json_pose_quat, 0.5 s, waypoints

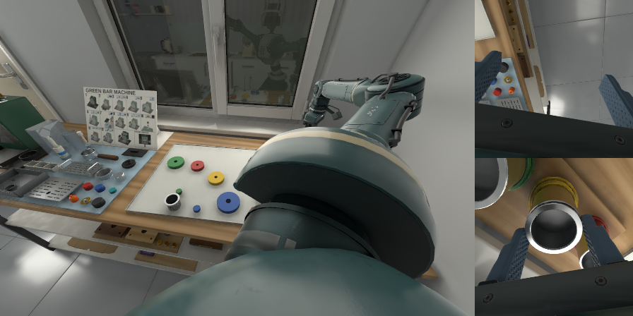R 100 -779 124, 0 0 -100, 23 97 0, 60. L 480 32 352, 0 0 -100, 0 100 0, 110. Base. Head -60 40. Camera 72 -73 517, 38 -66 -64, -87 -50 0
{"right": {"position": [0.100, -0.779, 0.124], "rotation": [0.002, -0.115, -0.993, 0.000], "gripper": 0.060}, "left": {"position": [0.480, 0.032, 0.352], "rotation": [0.000, 0.000, 1.000, -0.001], "gripper": 0.110}, "base": [0.000, 0.000, 0.000], "head": [-1.046, 0.699]}

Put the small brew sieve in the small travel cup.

{"right": {"position": [0.100, -0.779, 0.125], "gripper": 0.071}, "left": {"position": [0.480, 0.031, 0.352]}}
